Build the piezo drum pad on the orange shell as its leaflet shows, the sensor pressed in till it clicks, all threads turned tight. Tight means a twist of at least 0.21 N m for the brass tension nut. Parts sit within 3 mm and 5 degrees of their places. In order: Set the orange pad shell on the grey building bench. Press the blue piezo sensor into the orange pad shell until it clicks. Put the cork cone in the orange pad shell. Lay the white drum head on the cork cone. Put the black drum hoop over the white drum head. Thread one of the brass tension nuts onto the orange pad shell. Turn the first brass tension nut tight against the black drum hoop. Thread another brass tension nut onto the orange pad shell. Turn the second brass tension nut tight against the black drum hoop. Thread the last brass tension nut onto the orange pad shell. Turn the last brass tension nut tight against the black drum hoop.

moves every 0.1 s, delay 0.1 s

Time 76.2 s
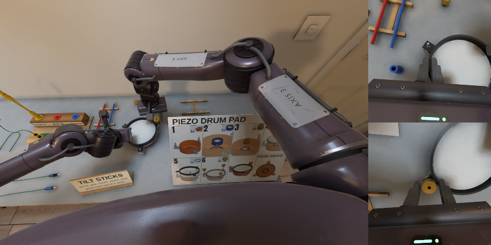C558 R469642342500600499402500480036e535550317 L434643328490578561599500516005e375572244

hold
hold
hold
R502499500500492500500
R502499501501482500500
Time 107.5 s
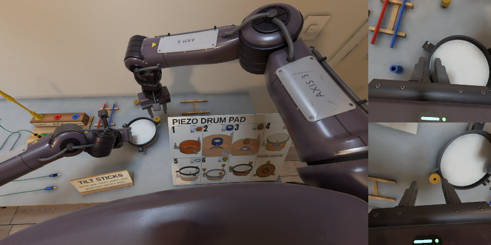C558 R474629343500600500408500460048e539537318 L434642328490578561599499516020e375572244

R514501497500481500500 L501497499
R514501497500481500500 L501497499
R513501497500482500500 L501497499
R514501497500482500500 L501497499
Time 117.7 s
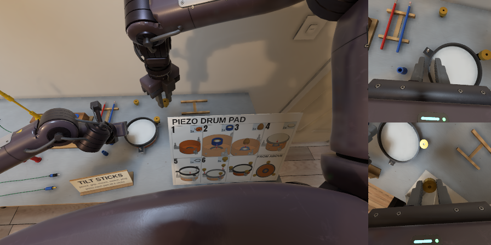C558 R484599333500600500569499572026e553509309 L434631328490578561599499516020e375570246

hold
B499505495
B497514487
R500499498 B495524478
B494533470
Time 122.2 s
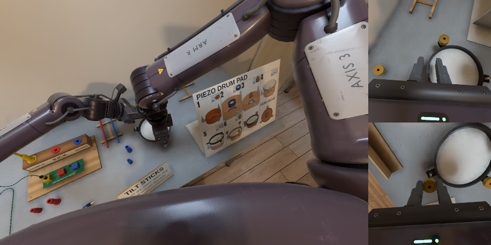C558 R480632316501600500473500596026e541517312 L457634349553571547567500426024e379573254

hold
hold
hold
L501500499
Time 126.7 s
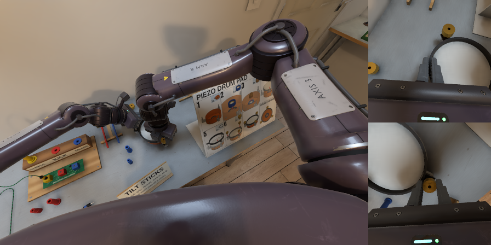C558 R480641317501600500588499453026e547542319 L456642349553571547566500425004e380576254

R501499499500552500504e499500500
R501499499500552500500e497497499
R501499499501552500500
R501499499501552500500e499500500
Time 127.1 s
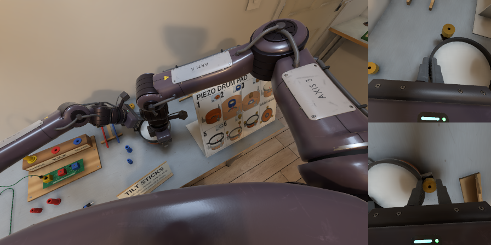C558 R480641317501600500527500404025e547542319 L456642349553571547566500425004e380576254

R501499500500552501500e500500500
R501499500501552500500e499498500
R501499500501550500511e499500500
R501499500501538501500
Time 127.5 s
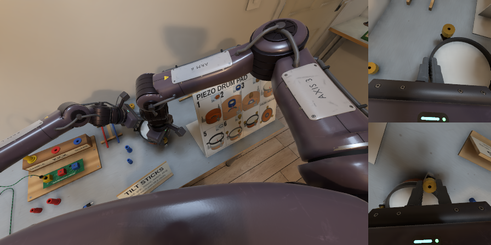C558 R480641317501600500442500418025e547542320 L456642349553571547566500425004e380576254

R501499500501525500500
R501499500500512500500
R501499499500503500500
hold
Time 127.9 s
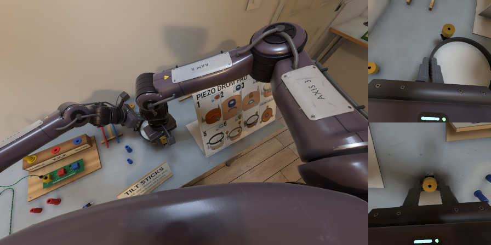C558 R480641317501600500419500441036e548544320 L457642349553571547566500425004e380576254

hold
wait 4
R501499498
L501499498
hold
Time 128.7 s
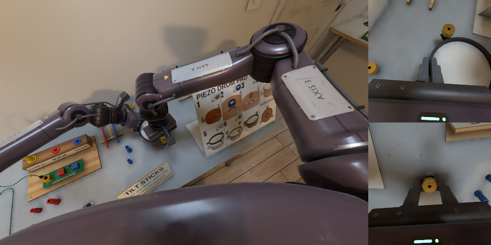C558 R480641317501600500419501441036e548544320 L456642349553571547566500425004e380576254

hold
R501500499500479500500
R501500499500457500500e494487498
R501499499500450500500
R502499499500449500500
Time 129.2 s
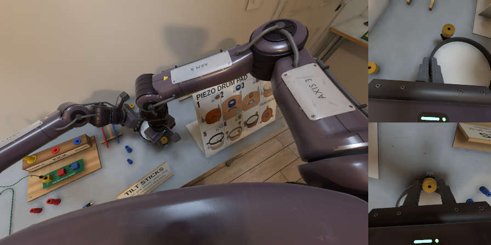C558 R480641316501600500442501418036e546541319 L456642349553571547566500425004e380576254

R502499499500449500500e494486497
R501499499500449500500
R501499499499449500500e493486496
R501499499499450500500
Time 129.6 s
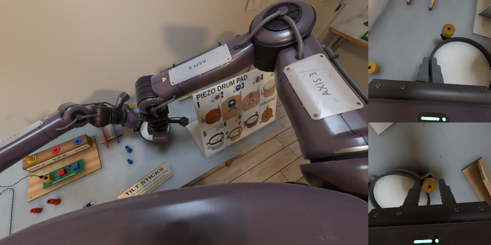C558 R480641316501600500517500401036e544535318 L456642349553571547567500425004e380576254

R501499499500450500500e491484494
R501499499500449500500
R501499499500449500500
R501500499500450500500e490485493
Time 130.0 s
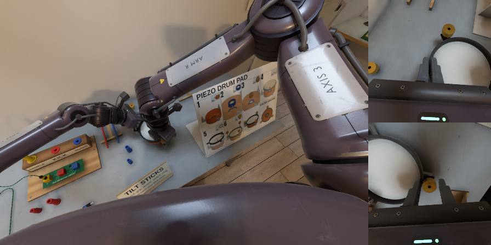C558 R480641316501600500587499451036e540526315 L456642349553571547567500425004e380576254

R501499499500450501500
R501499499500449500500
R501499499500449500500
R501499499499450500500e496497497
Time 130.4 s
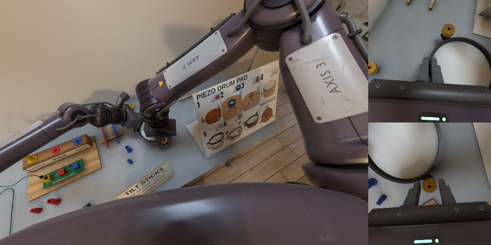C558 R480641316501600500596499526036e535520311 L456642349553571547567500425004e380576254

R501499499499450500500e500503501
R501500499500449500500e500503501
R501500499500449500500e498501500
R501499499500449500500e500501501
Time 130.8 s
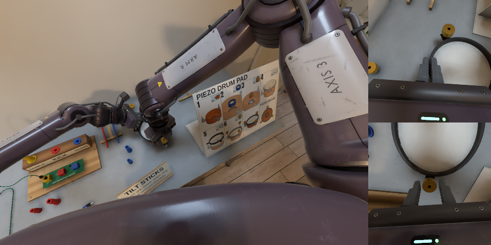C558 R480641316501600500550499587036e535520311 L456642349553571547567500425004e380576254

R501499499500449500500e500502501
R502500498500449500500e498500499
R501499499499450500500e499500500
R501499500499450500500e501503502
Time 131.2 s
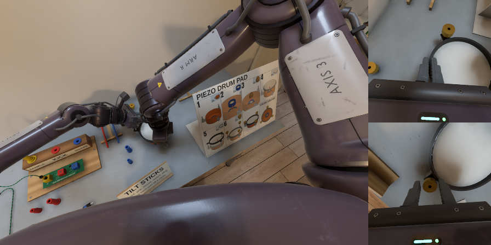C558 R480641316501600500484500599036e535520311 L456642349553571547566500425004e380576254

R501499499500449500500e499501500
R501499499500449500500e499501500
R501499499500449500500
R501500499500451500500
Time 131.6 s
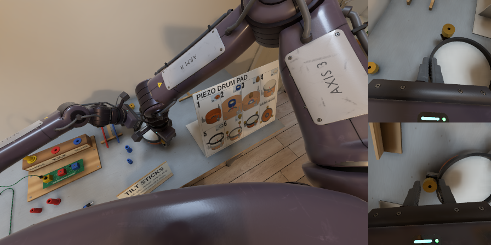C558 R480641317501600500419501559036e536520311 L456642349553571547567500425004e380576254

R501499499500457500500
R501499499500465500500
R501499499500480500500
R501499499
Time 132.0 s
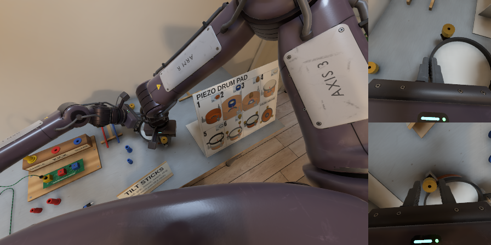C558 R480641317501600501400501497036e532515308 L457642349553571547566500425004e380576254

hold
R502500499500501500484
hold
hold
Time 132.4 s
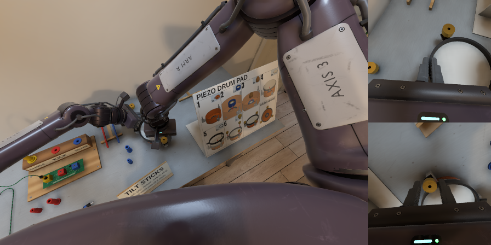C558 R480641317501600500400501492036e531515307 L456642349553571547566500425004e380576254

hold
R501499499
hold
R501499499500503500493
R501499499500522500504
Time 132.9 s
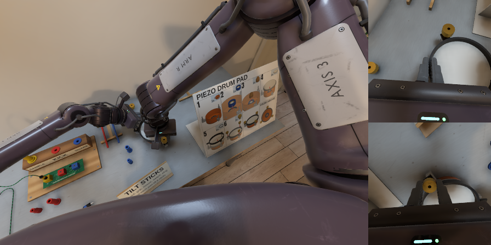C558 R480641317501600500400501492026e531515307 L457642349553571547566500425004e380576254

R501499499500542501500
R501499499500550501500
R501499499500551500500
R501499499500552500500
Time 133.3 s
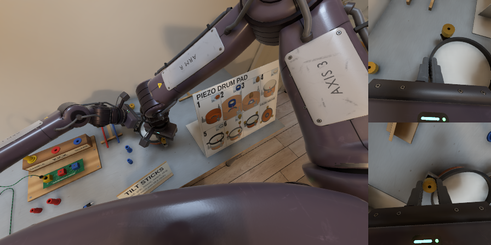C558 R480641316501600500410500543026e535519311 L457642349553571547566500425004e380576254

R501499499501552500500
R501499499501552500500
R501499499500552501500
R501499499500551501500
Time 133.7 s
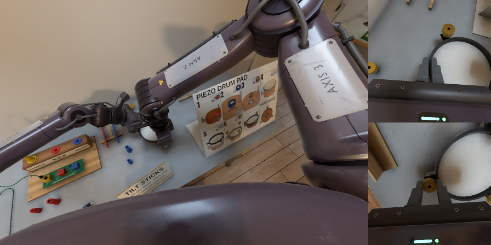C558 R480641316501600500468500595026e540527315 L457642349553571547566500425004e380576254

R501499499500551500500
R501499499500552500500e505514504
R501499499501552500504
R501499500501552500500
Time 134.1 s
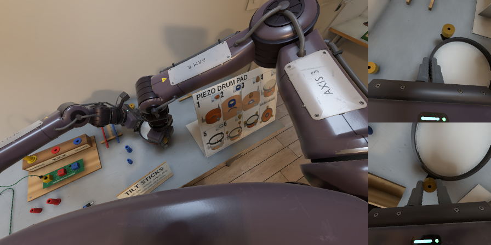C558 R480641316500600500546500589025e544534318 L456642349553571547566500425004e380576254

R501499500500552500500
R501499500501552500500
R501499499501552500500
R501499499500552500500e501506501
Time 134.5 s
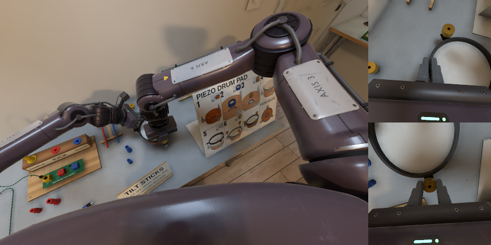C558 R480641316500600500596500529025e547541319 L456642349553571547566500425004e380576254

R501499499500551500500e499500500
R501499499501551500500e496498499
R501499499501552500500e499500500
R501499499500552500500e499500500
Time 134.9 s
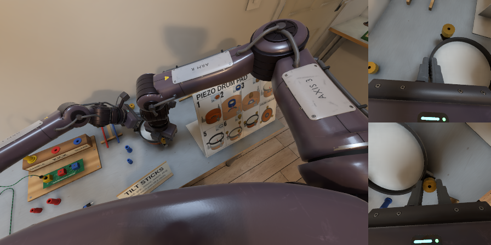C558 R480641316500600500588500452025e547542320 L456642349553571547566500425004e380576254

R501499499500552500500e499500500
R501499499501552500500e499499500
R501498499501552500500e499501500
R501498499501552500500e499500500
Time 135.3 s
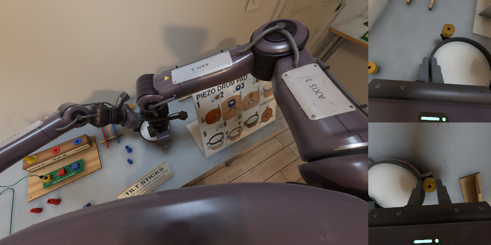C558 R480641316500600500517500401025e547543320 L456642349553571547566500425004e380576254

R501498500501552500500e499500500
R501498500501552500500e497496499
R501498500501549500511e497497499
R501498500501538500500
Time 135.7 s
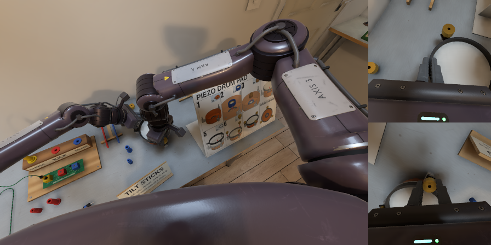C558 R480641316500600500450500414025e547542320 L456642349553571547566500425004e380576254

R501498500501525500500
R501499499501512500500
R501499499
hold
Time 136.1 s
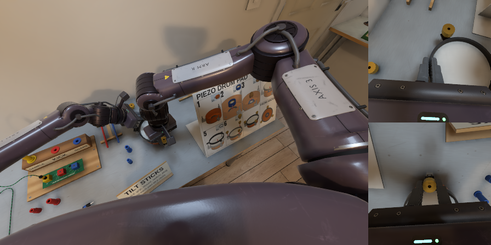C558 R480641316500600500419500441028e548543320 L456642349553571547566500425004e380576254

R501499499500500500500
hold
hold
hold
R502500498500492500500
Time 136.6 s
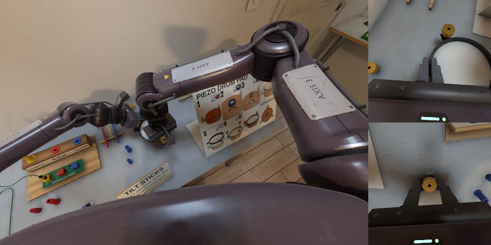C558 R480640317500600500419500441036e548543320 L456642349553571547566500425004e380576254

R502500497500481500500
R502499498500466500500e497489499
R501499499500453500500
R501499499500448500500e493484497
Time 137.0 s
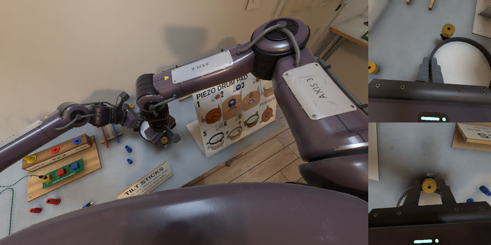C558 R480641316501600500440500420036e547541319 L456642349553571547566500425004e380576254

R501499499500447500500
R501499500500447500500
R502500499500447500500e492484495
R501499499500447500500
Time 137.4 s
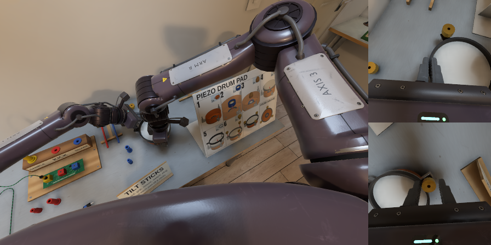C558 R480641316501600500517500401036e544535318 L456642349553571547566500425004e380576254

R501499499500447500500
R501499499500447500500e491485494
R501499499500447500500
R501499499500447500500e487484491
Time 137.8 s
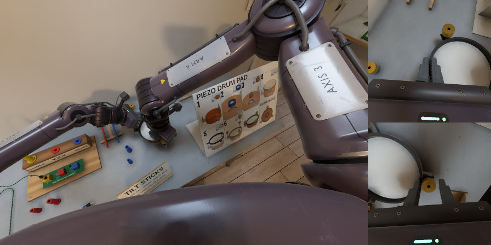C558 R480641316501600500583500445036e541527315 L456642349553571547566500425004e380576254

R501500499500447500500
R502499500500447500500
R502499499499447500500e495495496
R501499499499447500500e500502501
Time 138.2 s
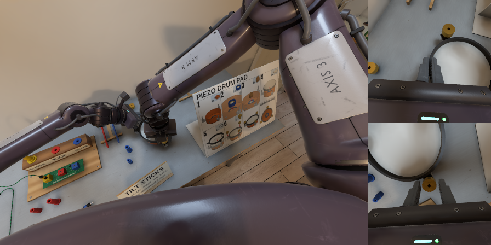C558 R480641316501600500597499523036e536520312 L457642349553571547566500425004e380576254

R501499500500447500500e499501500
R501499500500447500500e499500500
R501500498500447500500e500502501
R501500499500447500500e501503502
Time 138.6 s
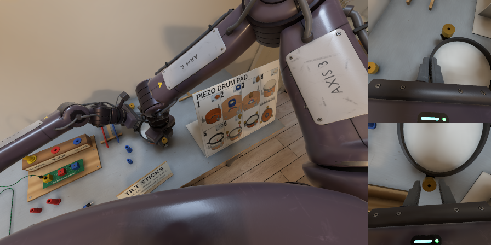C558 R480641316501600500549500587036e536520311 L456642349553571547566500425004e380576254

R501499499500447500500e497500499
R501499499500447500500e498500499
R501500499500447500500e500503501
R501499500499446500500e499500500
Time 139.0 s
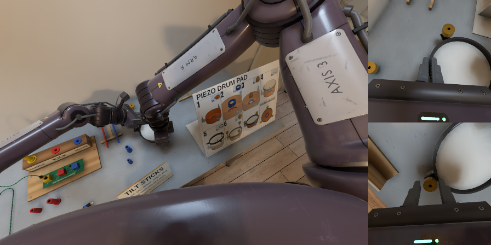C558 R480641316501600501461500592036e536520311 L457642349553571547566500425004e380576254

R501499500499447500500e498500500
R501499499500447500500
R501499498500448500500
R501499499500455500500
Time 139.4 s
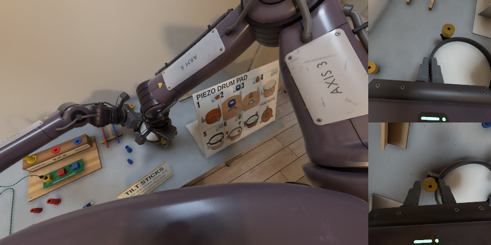C558 R480641316501600500410500543036e534519310 L456642349553571547566500425004e380576254

R501500499500465500500
R501500499500480500500
R501499499
hold
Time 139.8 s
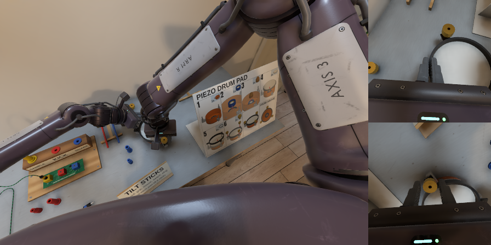C558 R480641316501600500400501492036e531515307 L457642349553571547566500425004e380576254

R502499499500501500484
hold
R501499499500500500500
hold
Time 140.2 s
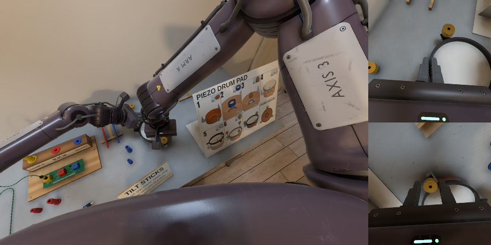C558 R480641316501600500400501492027e531515307 L457642349553571547566500425004e380576254

hold
hold
R501500499500504500492
R501500499500522500500
R501500499500542500500
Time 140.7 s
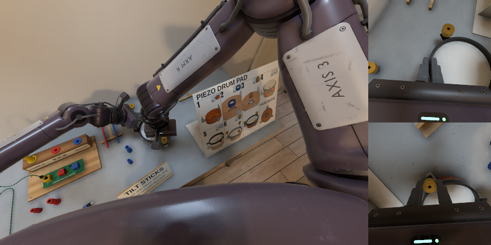C558 R480641316501600500400501494027e531515307 L457642349553571547566500425004e380576254

R501500499500550500500
R501500499500551500500
R501500499501552500500
R502499499501552500500
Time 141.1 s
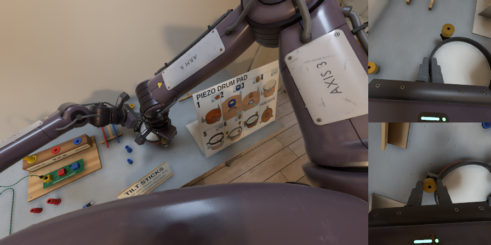C558 R480641316501600500420501560027e536521312 L457642349553571547566500425004e380576254

R502499499500552501500
R502499498500552501500
R501499498500551500500
R501499498500551500500
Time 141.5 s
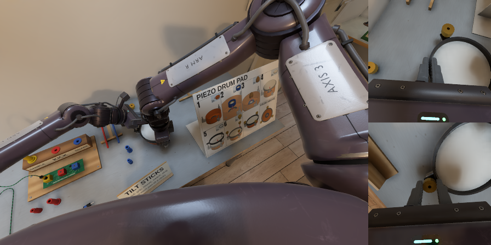C558 R480641316500600500498500600027e542530316 L457642348553571547566500425004e380576254

R501499498501552500500
R501499498500552500500
R501499498500551500500e504513503
R501499498500552500500
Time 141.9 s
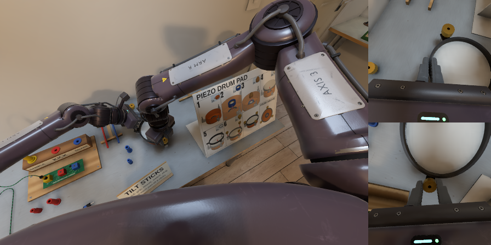C558 R480641316501600500563499578027e545536318 L457642348553571547566500425004e380576254

R501499498500552500500
R501499498501551500500
R501499498501552500500e501506501
R501499498500552500500e499500500
